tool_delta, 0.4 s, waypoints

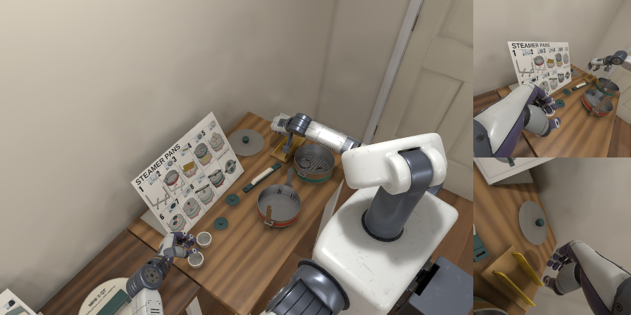R 169 1131 1102, 28 85 45, -85 0 53, 20, tips 15 30 124, 21 64 126, 4 64 125, -12 65 122, -28 67 109. L -158 1031 531, 69 65 32, 42 0 -91, 16, tips 15 -31 124, 21 -62 125, 4 -62 125, -12 -63 122, -28 -65 110. Base. Camera 1233, -2 76 65, 100 3 0

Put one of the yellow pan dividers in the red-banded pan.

R520499561500500500501t500500500i500501500m500500500r500500500l500500500 L500500500500500500501t500500500m500501500l500500500 B500500500
